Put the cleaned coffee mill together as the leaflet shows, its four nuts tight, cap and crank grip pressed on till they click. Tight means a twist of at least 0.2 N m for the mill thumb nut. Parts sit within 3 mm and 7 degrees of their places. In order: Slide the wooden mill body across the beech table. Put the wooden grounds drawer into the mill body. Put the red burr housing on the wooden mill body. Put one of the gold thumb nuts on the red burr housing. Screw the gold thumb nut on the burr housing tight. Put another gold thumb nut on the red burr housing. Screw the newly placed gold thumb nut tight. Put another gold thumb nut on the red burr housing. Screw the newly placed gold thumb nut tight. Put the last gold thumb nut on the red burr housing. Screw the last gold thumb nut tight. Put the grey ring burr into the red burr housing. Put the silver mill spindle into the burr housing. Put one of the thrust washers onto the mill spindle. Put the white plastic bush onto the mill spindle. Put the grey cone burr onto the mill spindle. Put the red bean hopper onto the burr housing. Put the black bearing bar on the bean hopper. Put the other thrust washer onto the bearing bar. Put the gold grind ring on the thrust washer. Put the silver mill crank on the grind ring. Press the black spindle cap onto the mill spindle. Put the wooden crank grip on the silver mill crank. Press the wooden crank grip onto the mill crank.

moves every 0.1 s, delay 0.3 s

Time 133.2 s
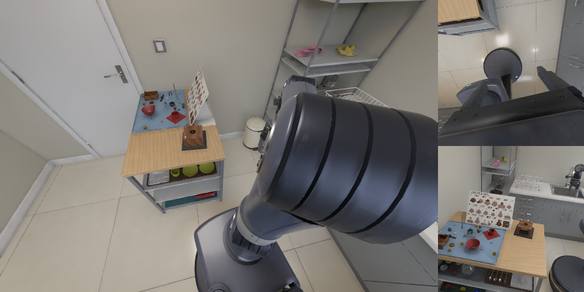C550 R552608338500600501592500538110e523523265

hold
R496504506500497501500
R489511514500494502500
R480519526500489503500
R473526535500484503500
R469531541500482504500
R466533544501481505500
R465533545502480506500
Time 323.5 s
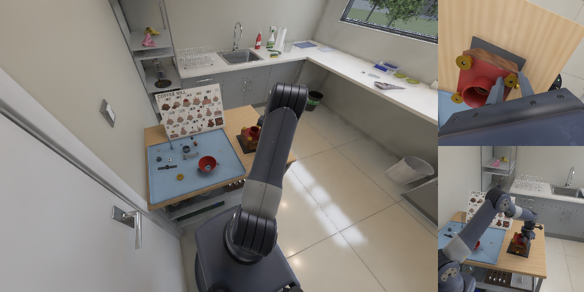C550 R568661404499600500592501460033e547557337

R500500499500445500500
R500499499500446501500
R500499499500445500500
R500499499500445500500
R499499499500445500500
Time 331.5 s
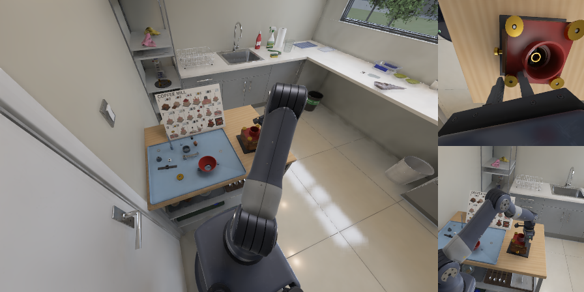C550 R568661404500600500460500592025e547557337

R500499499500552499500
R500499499500552499500
R500499499500551500500
R500499499501552500500
R500499499500553500500
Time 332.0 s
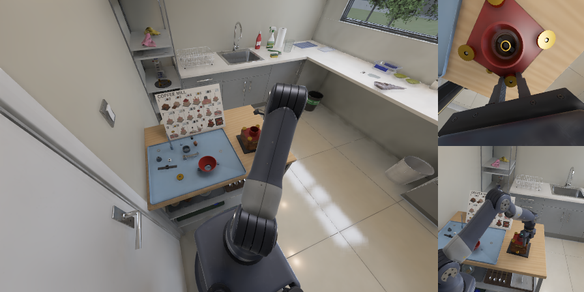C550 R568661404500600499555501584024e547557337

R500499499500553500500
R500499499500552499500
R500499499500552499500
R500499499500552500500
R500499499500552500500
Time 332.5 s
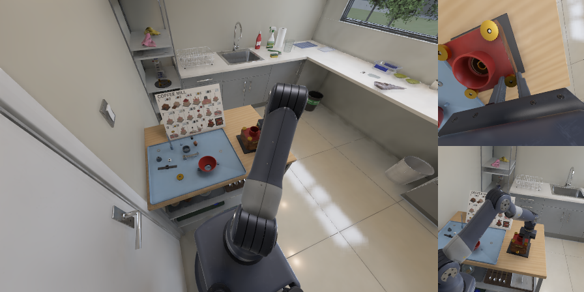C550 R568661404499600500600501500024e547557337

R500499499500552500500
R500499500500553499500
R500499500500552499500
R500499500500552500500
R500499500501552500500
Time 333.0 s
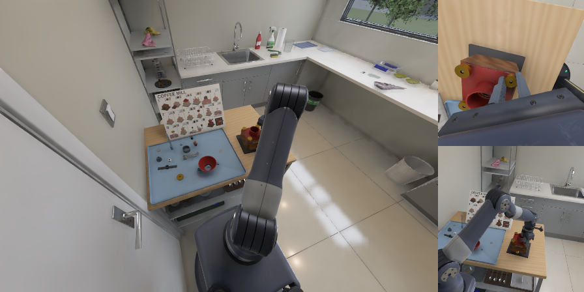C550 R568661404499600500554501416024e547557337

R500499500501553499500
R500499500500552499500
R500499500500551500500
R500499500501552500500
R500499500501552499500
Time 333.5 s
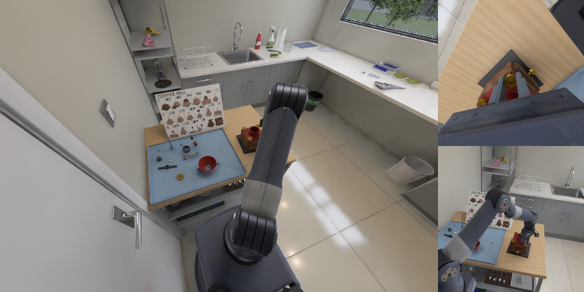C550 R568661404500600500460500408024e547557337

R500500499500553499500
R500500499500551499500
R500500499500548499510
R500499499500496500500
hold
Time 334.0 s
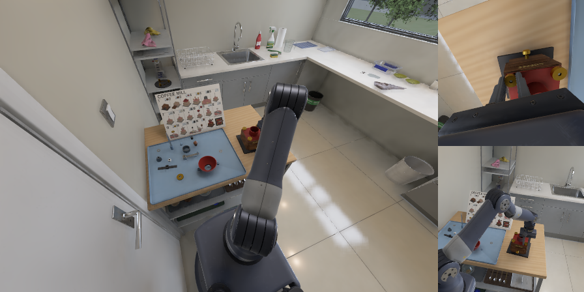C550 R568661404500600500401500483023e547557337

hold
hold
hold
hold
R500500499500497500500
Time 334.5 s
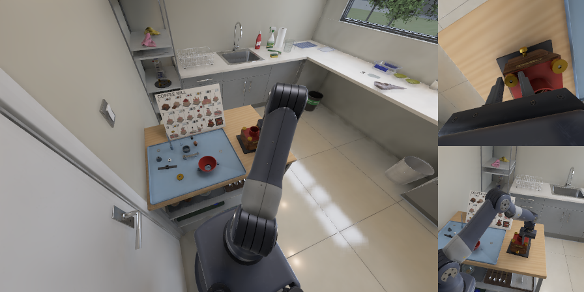C550 R568661404500600500402500480033e547557337

R500500499500480500500
R500499500500463500500
R499499499500456500500
R500499499500454501500
R500499499500454501500
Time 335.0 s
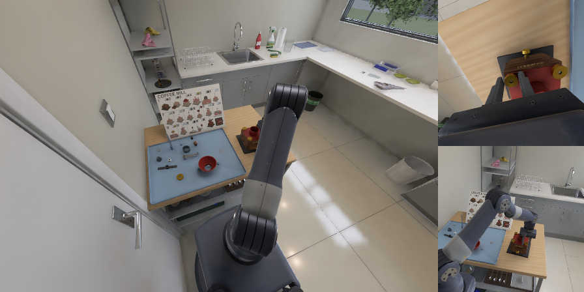C550 R568661404500600500412500453033e547557337

R500500499500457500500
R499500499500474500500
hold
R500499499500499500500
R500499499500500500480
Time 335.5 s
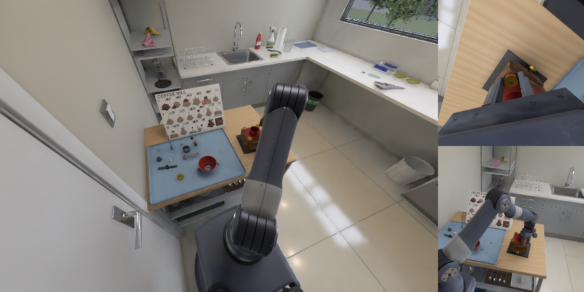C550 R568661404500600500468500405033e547557337

hold
hold
hold
R500499499500503500500
R500499499500517500500
